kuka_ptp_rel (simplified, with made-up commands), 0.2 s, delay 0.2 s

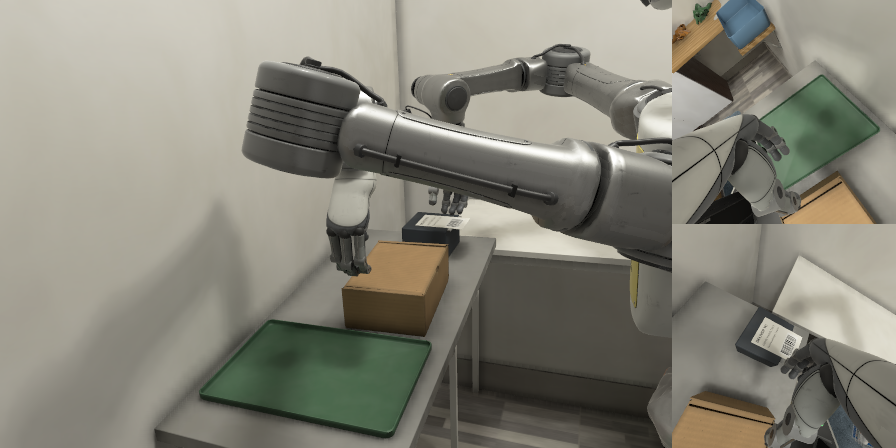R joints 81 77 -70 110 -85 94 -32, 559 -262 161, 6 49 -87, -10 -86 -49, 79, tips 11 3 134, 25 98 136, 6 99 135, -12 99 131. L joints 104 53 -89 100 -74 90 -17, 582 91 191, 5 -45 -89, 14 -88 46, 54, tips 13 -15 134, 25 -86 135, 7 -85 135, -11 -86 131. Torso joints 635. Base. Camera 153 867 565, 48 -81 -34, -87 -48 -9

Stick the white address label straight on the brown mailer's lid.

R: PTP_REL {A1 -5.35, A2 6.89, A3 1.52, A4 3.79, A5 1.38, A6 -9.15, A7 10.72}
L: GRIP(54.1)
